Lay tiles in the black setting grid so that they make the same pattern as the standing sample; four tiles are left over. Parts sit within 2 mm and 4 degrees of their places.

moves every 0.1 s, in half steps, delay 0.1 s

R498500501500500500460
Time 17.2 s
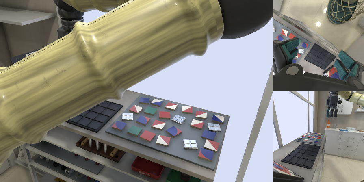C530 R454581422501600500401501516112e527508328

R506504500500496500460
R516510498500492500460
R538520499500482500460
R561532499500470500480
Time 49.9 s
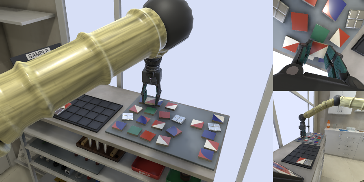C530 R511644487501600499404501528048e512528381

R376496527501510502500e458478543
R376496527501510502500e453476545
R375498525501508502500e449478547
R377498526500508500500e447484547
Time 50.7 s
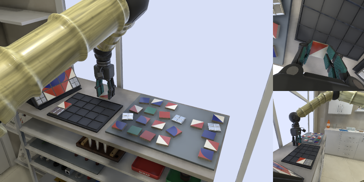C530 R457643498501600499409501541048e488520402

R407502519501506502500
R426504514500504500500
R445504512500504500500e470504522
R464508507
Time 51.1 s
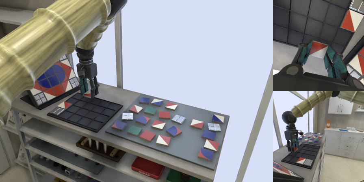C530 R440644502501600499410501545048e478520409

R482510504
hold
hold
R499498498
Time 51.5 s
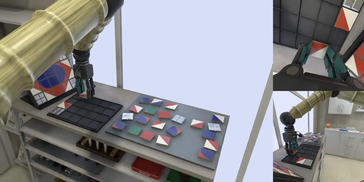C530 R438646503501600499411501545048e477521410

hold
hold
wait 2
R502500499
hold
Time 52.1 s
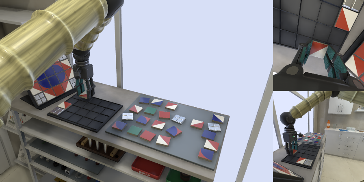C530 R438646503501600500411501545048e477521410

hold
hold
R501506497
R504514499
R504518499
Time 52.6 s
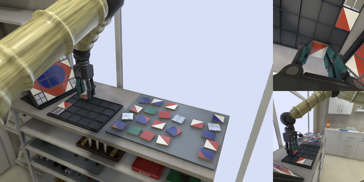C530 R438647502501600499411501545048e477521410

R502516499
R500510500
R500504500500502500500
R500504500
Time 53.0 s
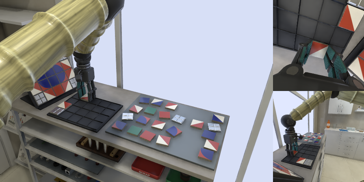C530 R439650502501600499411501545048e477523411

hold
hold
R500500500500500500500
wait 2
R500500500500500500510
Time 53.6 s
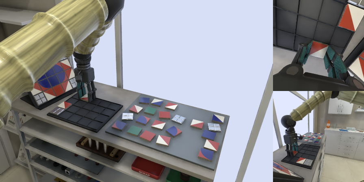C530 R439650502500600500411501545048e477523411

R500500500500500500507
hold
hold
R499492498
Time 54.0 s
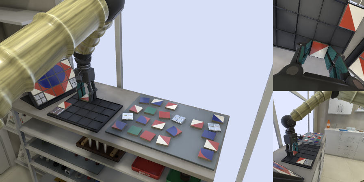C530 R439650502500600500411500545055e477523411

R499480498
R513468489500496500500
R534462470500490500500e540476464
R561466452500484500500e562478447
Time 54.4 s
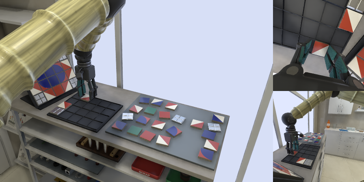C530 R443644499500600500409501542055e481519407

R585482435500480500500e574482434
R594494427500478500500e579488426
R596498424498478501500e580494421
R596498424498476501500e575498421
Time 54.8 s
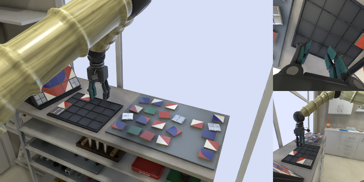C530 R462642484500600500404500527055e498516391

R594500425499476498500e573504420
R588500431499480498500
R578502439497482499500
R563504451497484499500
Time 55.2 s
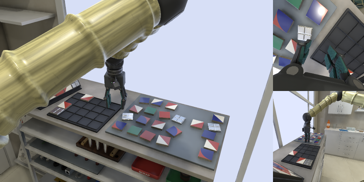C530 R482642469500600500401500511055e512516374

R547504461499488498500e534510453
R535506472500492500500
R520508484
R509508495499498498500
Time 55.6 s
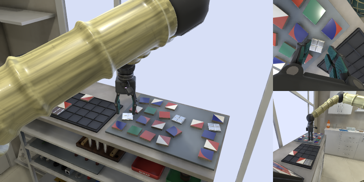C530 R490643463500600500400500504055e518519366

hold
R497500499
hold
hold
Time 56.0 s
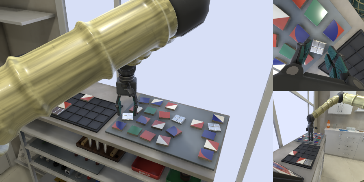C530 R491644462501600500400501504055e518519366

R498512501
R498526501
R500528500
R500520500
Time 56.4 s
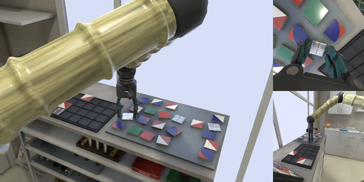C530 R491648463501600500400501504055e517520368

R498510501
R498502501
hold
R499498498500500500488
hold
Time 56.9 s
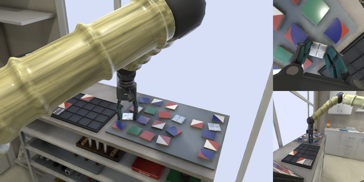C530 R491650463501600500400501504055e517521369

R498500501
hold
hold
hold
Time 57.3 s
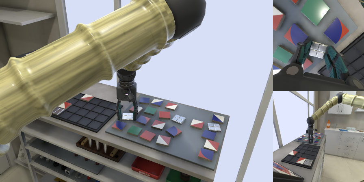C530 R490650463501600500400501504054e517521369

hold
hold
hold
R500498500500500500493
R500498500500500500504
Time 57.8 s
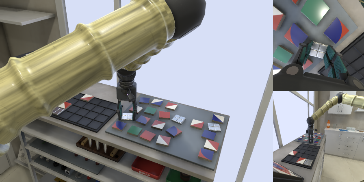C530 R491650463501600500400501504048e517521369

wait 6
R497498499
hold
hold
hold
R498488501
R492474503500496500500
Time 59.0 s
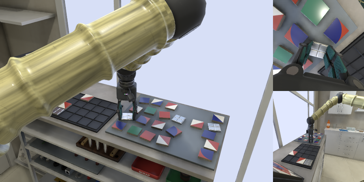C530 R491650463501600500400501504048e517520369

R471466519500484500500e492492507
R446468537500472500500e481496528
R424480554500462500500e464498554
R407490566500454500500e452502571
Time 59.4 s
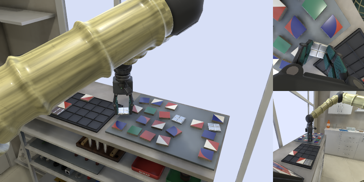C530 R483643468501600500401501488048e513519375

R400496571500450500500e446510578
R400498571500448500500e445516576
R400498571501448502500e444520574
R400498571503450501500e441520571
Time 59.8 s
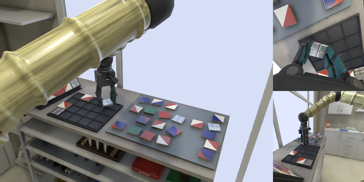C530 R461643484501600499412500452048e500522392

R402500570502450499500e438522568
R407500566502452499500e437526566
R418500560501458502500e444524555
R430502552501464502500e449524547
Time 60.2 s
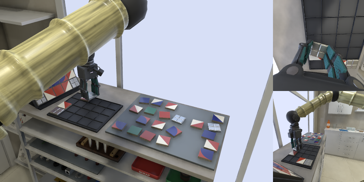C530 R440643499501600499436500423048e486527406

R442504540502470499500e458522537
R456504531502476499500
R473506519503486501500
R486508509503492501500
